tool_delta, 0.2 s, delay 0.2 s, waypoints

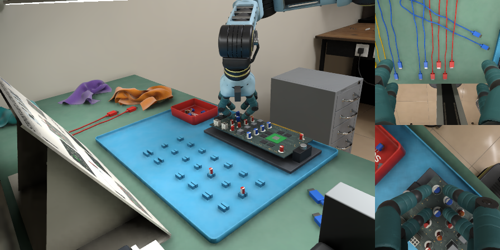R 106 321 729, 6 91 42, 99 0 -14, 14, tips 19 -15 131, 19 15 131, -19 15 131, -19 -15 131. L 303 114 265, 0 100 0, -59 0 81, 112, tips 19 66 131, 19 -66 131, -19 -66 131, -19 66 131. Base. Camera 381, -4 43 90, 100 9 0

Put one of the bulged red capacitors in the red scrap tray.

R505501489500500500501t500500501i500500500m500500500r500501500 L500499500500500500500 B500501501
